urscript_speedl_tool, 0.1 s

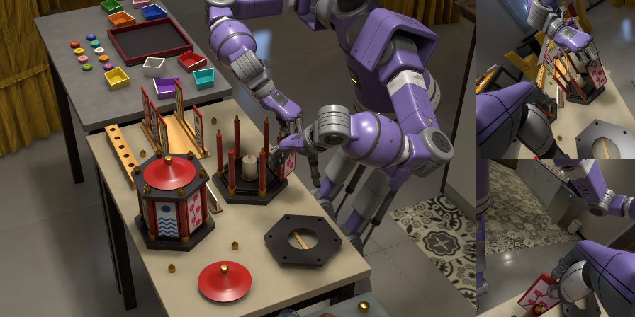R 117 1113 1535, 6 100 1, 86 -5 -51, 0, tips 17 43 124, 22 59 125, 4 57 123, -10 40 66. L 124 1047 1291, 0 100 0, 69 0 -72, 96, tips 15 12 123, 21 -106 124, 4 -106 125, -13 -107 122. Base. Camera 1270, -1 61 79, 100 2 0

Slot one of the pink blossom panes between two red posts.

speedl(in_tool([-0.098, -0.062, 0.049, 0.00, 0.00, 0.00]), a=5) # right
rq_move(255) # right
set_thumb([0.000, 0.000, 0.000]) # right
set_index([0.000, 0.000, 0.000]) # right
set_middle([0.000, 0.000, 0.000]) # right
set_ring([0.000, 0.000, 0.000]) # right
speedl(in_tool([0.000, 0.000, 0.000, 0.00, 0.00, 0.00]), a=5) # left
rq_move(0) # left
set_thumb([0.000, 0.000, 0.000]) # left
set_index([0.000, 0.000, 0.000]) # left
set_middle([0.000, 0.000, 0.000]) # left
set_ring([0.000, 0.000, 0.000]) # left
set_base([0.000, 0.000, 0.00])
